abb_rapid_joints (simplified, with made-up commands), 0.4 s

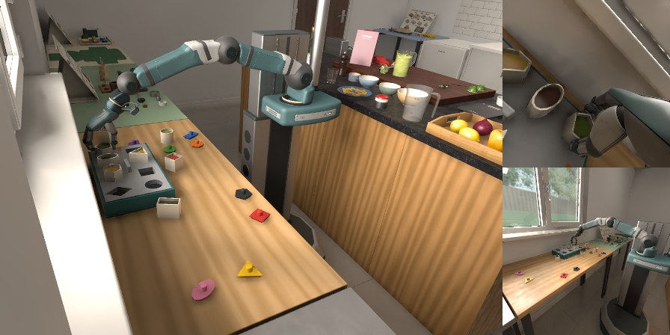R joints 92 64 47 33 -2, 49 -777 79, -2 1 -100, -1 -100 -1, 45, tips 15 16 125, 24 76 126, 7 76 125. Torso joints 635. Base. Camera 1255 -890 643, -76 44 -48, 48 88 5
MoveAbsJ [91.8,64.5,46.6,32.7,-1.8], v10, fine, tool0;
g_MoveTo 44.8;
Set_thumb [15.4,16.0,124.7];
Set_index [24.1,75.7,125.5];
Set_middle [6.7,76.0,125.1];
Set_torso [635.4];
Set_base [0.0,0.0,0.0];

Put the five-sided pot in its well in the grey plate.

g_MoveTo 59.7;
Set_thumb [15.2,7.3,124.8];
Set_index [24.3,85.1,125.2];
Set_middle [6.6,85.1,125.4];
